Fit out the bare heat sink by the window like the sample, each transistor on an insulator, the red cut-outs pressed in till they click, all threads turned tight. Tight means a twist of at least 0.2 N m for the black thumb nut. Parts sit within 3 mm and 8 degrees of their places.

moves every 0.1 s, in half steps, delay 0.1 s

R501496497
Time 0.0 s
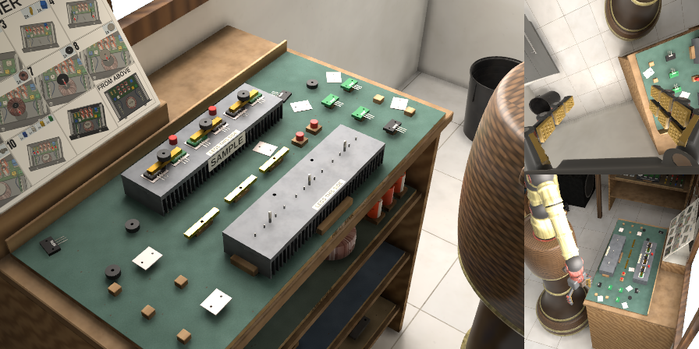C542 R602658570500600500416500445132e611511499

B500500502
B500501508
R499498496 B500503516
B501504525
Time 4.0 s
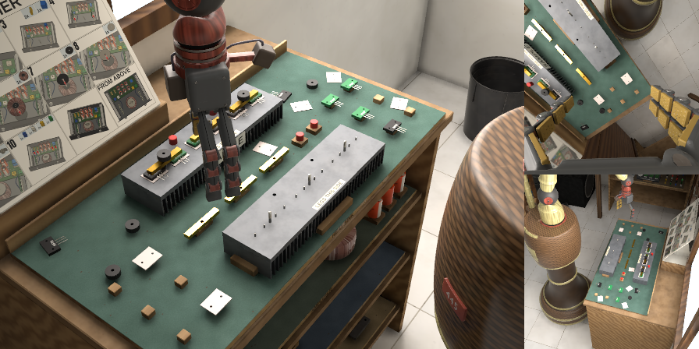C542 R476667433500600500528500404132e546518421

R502548499e489552500
R502546499e491550499
R502538499e496546500
R504538499e496546500
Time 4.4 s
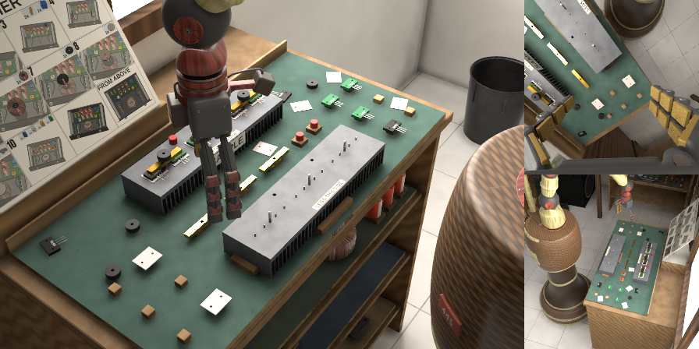C542 R476676433500600500528500404132e545528421

R502538499e496546500
R504540499e493548498
R502540499e494546500
R502538499e496544500
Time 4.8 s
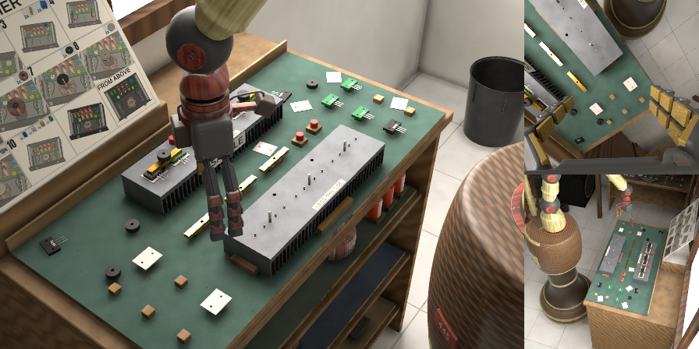C542 R476684433500600500528500404132e545537421

R502538499e496546500
R502538499e496546500
R502538499e496546500
R502534499e497544499
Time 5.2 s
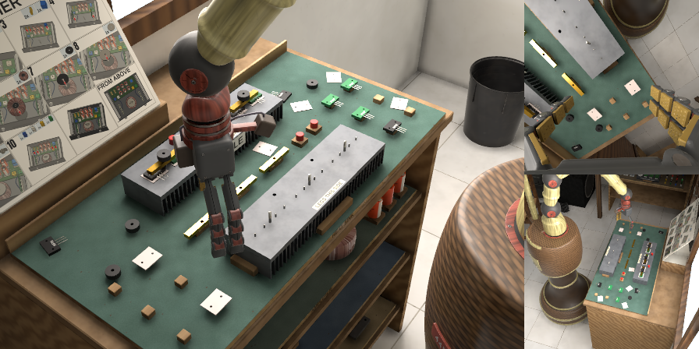C542 R476693433500600500528500404132e545545421

R502524499e501538497
R502512499e501524497
hold
hold
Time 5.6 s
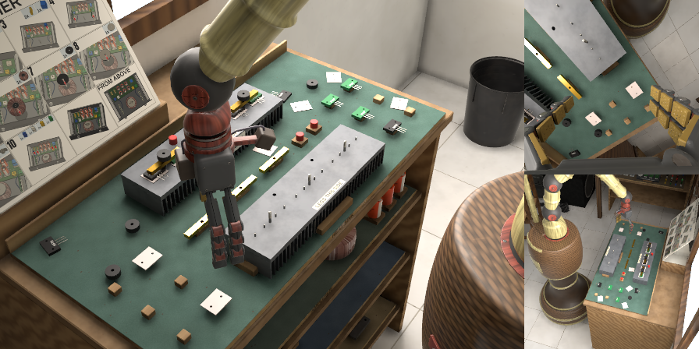C542 R476697433500600500528500404132e546550421

hold
hold
hold
R502488495500494500500
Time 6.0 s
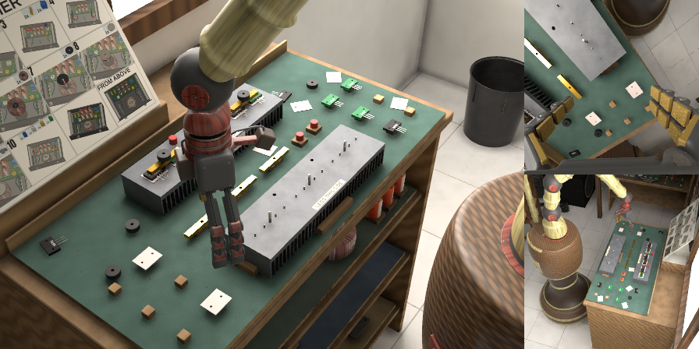C542 R475697433500600500528500404132e546550421

R504484488500486500460
R501490470501468502460
R501508452500450500460
R498532441500436500500
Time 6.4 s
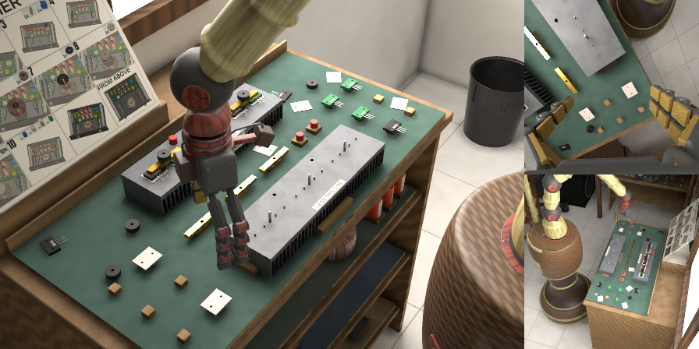C542 R475697427500600500552500415127e547549418

R497550439500434500460
R500562451498446501460
R502562467499464503460
R502548484499482503460
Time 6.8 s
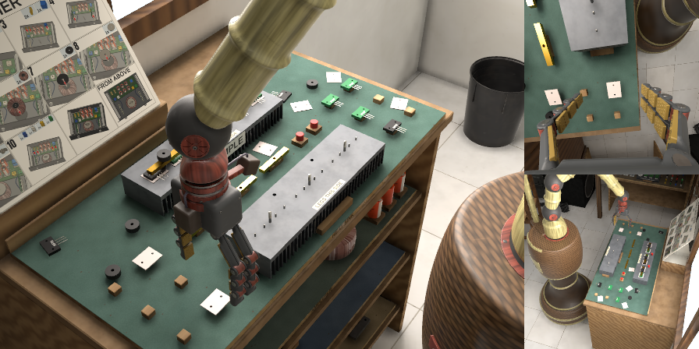C542 R475708418500600500577500436098e539555415

R502532495498494501460
R502514499498498501460
R503504501500500500461
hold
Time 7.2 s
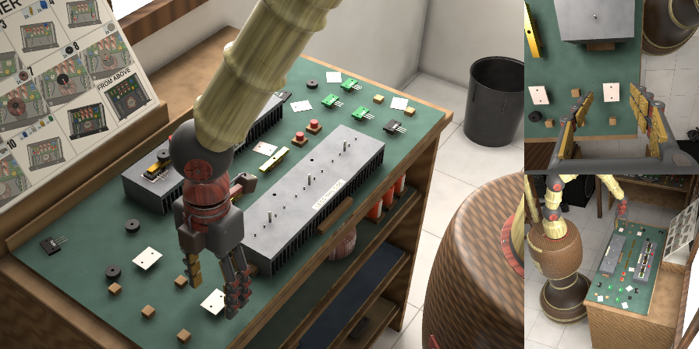C542 R475713417500600500579500438061e537558414

R502496499
hold
hold
hold
